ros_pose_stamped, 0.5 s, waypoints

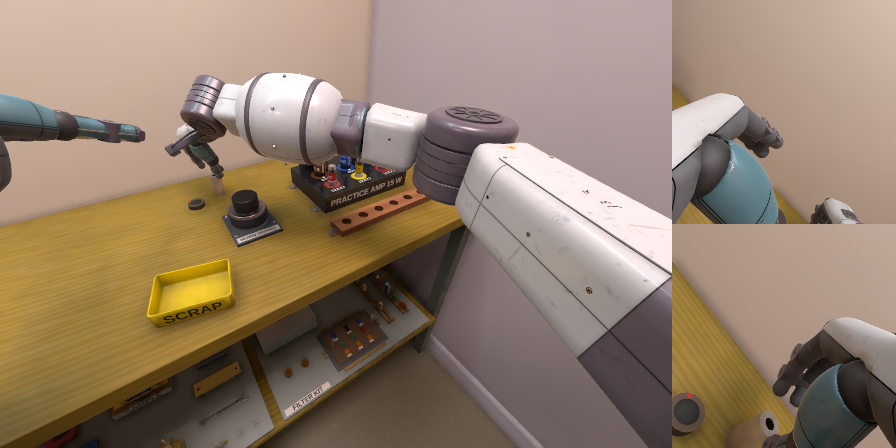R 997 134 90, 35 -9 -93, 79 56 24, 42, tips 21 27 154, 34 89 155, 9 89 154. L 690 210 298, 85 -40 -34, -44 -90 -5, 119, tips 21 13 152, 30 -130 154, 6 -130 154. Base. Head -14 38. Camera 262 -22 416, 77 -20 -61, -25 -97 0
right_pose: {position: {x: 0.9971, y: 0.1338, z: 0.0902}, orientation: {x: 0.467, y: 0.866, z: 0.044, w: 0.176}}
right_gripper: {position: 0.0418}
right_thumb: {thumb_x: 0.0213, thumb_y: 0.0270, thumb_z: 0.1536}
right_index: {index_x: 0.0339, index_y: 0.0894, index_z: 0.1547}
right_middle: {middle_x: 0.0089, middle_y: 0.0891, middle_z: 0.1544}
left_pose: {position: {x: 0.6895, y: 0.2102, z: 0.2982}, orientation: {x: 0.795, y: -0.196, z: 0.564, w: 0.110}}
left_gripper: {position: 0.1190}
left_thumb: {thumb_x: 0.0214, thumb_y: 0.0135, thumb_z: 0.1519}
left_index: {index_x: 0.0299, index_y: -0.1296, index_z: 0.1536}
left_middle: {middle_x: 0.0058, middle_y: -0.1301, middle_z: 0.1545}
base: {forward: 0.0000, left: 0.0000, turn_left: 0.000}
head: {pan: -0.252, tilt: 0.660}

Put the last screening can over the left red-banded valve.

right_pose: {position: {x: 1.0033, y: 0.1340, z: 0.0538}, orientation: {x: 0.467, y: 0.866, z: 0.043, w: 0.176}}
right_gripper: {position: 0.0289}
right_thumb: {thumb_x: 0.0214, thumb_y: 0.0351, thumb_z: 0.1536}
right_index: {index_x: 0.0339, index_y: 0.0831, index_z: 0.1547}
right_middle: {middle_x: 0.0089, middle_y: 0.0841, middle_z: 0.1543}
left_pose: {position: {x: 0.6900, y: 0.2104, z: 0.2978}, orientation: {x: 0.795, y: -0.196, z: 0.563, w: 0.110}}
base: {forward: -0.0001, left: 0.0001, turn_left: 0.000}
